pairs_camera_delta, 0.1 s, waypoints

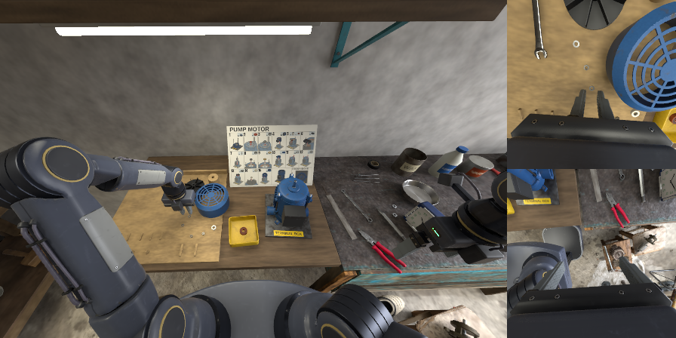R 373 181 384, 0 69 73, 100 -2 2, 104. L -282 178 740, 0 69 72, 100 -2 2, 21. Base. Camera 1575, 0 -69 -73

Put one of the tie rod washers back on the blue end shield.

R: position x=+0 y=+0 z=+0 | L: position x=+0 y=+4 z=+5 rotation rx=+0.1 ry=+0.0 rz=+0.1 | base forward=+0 left=+1 turn_left=+0.0
